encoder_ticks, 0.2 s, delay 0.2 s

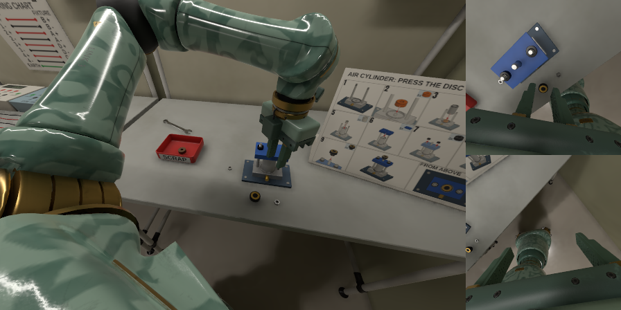R joints 146 45 -102 100 -104 129 -171, 464 -227 263, 0 0 -100, 0 -100 0, 110. L joints 138 38 -110 116 145 -98 78, 446 152 135, 0 1 -100, -38 -93 -1, 28. Torso joints 218. Base. Head 42 44. Camera 182 54 395, 54 48 -69, 67 -75 0
3709,2559,887,3186,865,3520,103,110,3622,2482,792,3366,3696,936,2941,28,218,0,0,2048,2523,2546

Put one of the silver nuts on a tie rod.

3709,2559,887,3186,865,3519,104,110,3546,2400,717,3425,3512,1124,3225,28,218,0,0,2048,2523,2546
